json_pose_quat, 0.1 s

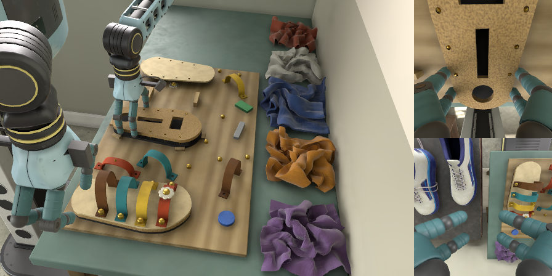R 353 -426 246, 0 0 -100, 0 100 0, 39, tips 19 -28 112, 19 28 112, -19 28 112, -19 -28 112. L 302 -4 41, 0 -1 -100, -2 -100 1, 93, tips 19 54 131, 19 -55 132, -19 -51 132, -19 51 132. Base. Camera 569 -697 663, -7 72 -69, 99 14 4
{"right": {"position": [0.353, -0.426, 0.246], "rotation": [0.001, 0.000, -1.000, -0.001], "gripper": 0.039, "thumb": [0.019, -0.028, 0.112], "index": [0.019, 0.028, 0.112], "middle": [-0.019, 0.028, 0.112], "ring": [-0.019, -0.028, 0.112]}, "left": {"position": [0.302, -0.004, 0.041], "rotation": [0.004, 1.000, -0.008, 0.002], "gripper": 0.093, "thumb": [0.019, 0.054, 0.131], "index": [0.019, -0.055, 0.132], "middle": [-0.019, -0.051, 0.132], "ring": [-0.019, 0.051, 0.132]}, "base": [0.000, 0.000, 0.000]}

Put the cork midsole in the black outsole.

{"right": {"rotation": [0.000, 0.000, -1.000, 0.000], "gripper": 0.040}, "left": {"position": [0.302, -0.004, 0.033], "rotation": [0.004, 1.000, -0.008, 0.003], "gripper": 0.079, "thumb": [0.019, 0.038, 0.132], "index": [0.019, -0.027, 0.132], "middle": [-0.019, -0.025, 0.132], "ring": [-0.019, 0.024, 0.131]}}
